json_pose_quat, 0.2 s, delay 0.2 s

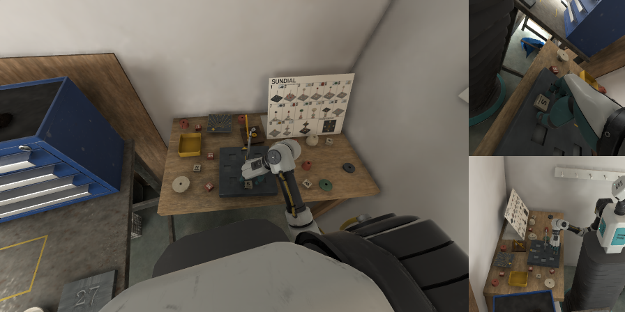R 327 -155 63, 1 1 -100, 19 98 1, 26, tips 15 19 124, 15 75 125, 7 44 66, -10 42 57, -22 41 52. Base. Camera 61 -20 679, 55 -14 -82, -25 -97 0
{"arm": {"position": [0.327, -0.155, 0.063], "rotation": [0.003, 0.095, 0.995, 0.003], "gripper": 0.026, "thumb": [0.015, 0.019, 0.124], "index": [0.015, 0.075, 0.125], "middle": [0.007, 0.044, 0.066], "ring": [-0.010, 0.042, 0.057], "little": [-0.022, 0.041, 0.052]}, "base": [0.000, 0.000, 0.000]}

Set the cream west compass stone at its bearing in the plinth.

{"arm": {"position": [0.311, -0.239, 0.078], "rotation": [0.004, -0.003, 1.000, 0.003], "gripper": 0.027, "thumb": [0.015, 0.018, 0.124], "index": [0.015, 0.076, 0.125], "middle": [0.007, 0.043, 0.073], "ring": [-0.010, 0.040, 0.065], "little": [-0.022, 0.040, 0.058]}}
